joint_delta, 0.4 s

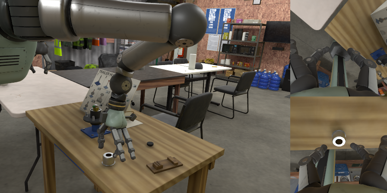R joints 97 66 -126 134 -69 -7 -102, 277 -292 60, -20 5 -98, -24 -97 0, 62, tips 0 -41 145, 23 102 129, 0 39 146, -23 103 129. L joints 133 55 -133 119 -73 17 -98, 453 320 235, -1 0 -100, 41 -91 -1, 47, tips 0 33 145, 23 -102 129, 0 -32 147, -23 -102 129. Torso joints 656. Base. Camera -287 -749 459, 84 48 -27, 51 -86 6

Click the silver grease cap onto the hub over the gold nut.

R479498496475520492474492t500505500i500500500m500495500r500501500 L500500500500500500500501t500500500i500500500m500500500r500500500 B500500500
